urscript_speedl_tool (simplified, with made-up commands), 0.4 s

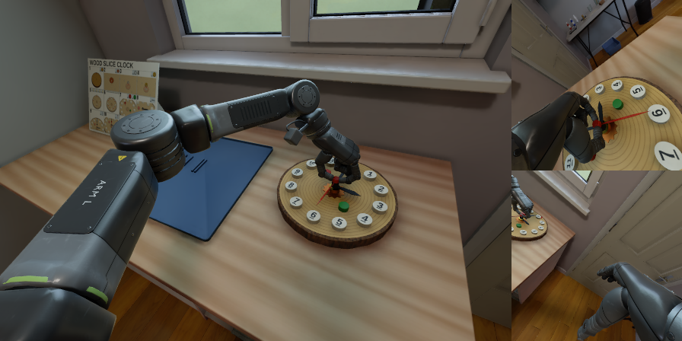R 431 106 -87, 0 100 1, 47 -1 88, 96, tips 15 -12 123, 21 106 124, 4 106 125, -13 107 122, -28 104 102. L 159 407 416, 0 100 0, -92 0 39, 3, tips 17 -34 106, 19 -58 108, 7 -45 63, -10 -43 56, -22 -42 51. Base. Head 29 30. Camera 468, -6 65 76, 100 10 0

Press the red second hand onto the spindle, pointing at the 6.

right: speedl(in_tool([0.000, 0.000, 0.000, 0.00, 0.00, 0.00]), a=5)
right: rq_move(0)
right: set_thumb([0.000, 0.000, 0.000])
right: set_index([0.000, 0.000, 0.000])
right: set_middle([0.000, 0.000, 0.000])
right: set_ring([0.000, 0.000, 0.000])
right: set_little([0.000, 0.000, 0.000])
left: speedl(in_tool([0.000, 0.000, 0.008, 0.00, 0.00, 0.00]), a=5)
left: rq_move(255)
left: set_thumb([0.000, 0.000, 0.000])
left: set_index([0.001, 0.000, -0.002])
left: set_middle([0.000, 0.000, 0.000])
left: set_ring([0.000, 0.000, 0.000])
left: set_little([0.000, 0.000, 0.000])
set_base([0.000, 0.000, 0.000])
set_head([0.00, 0.00])
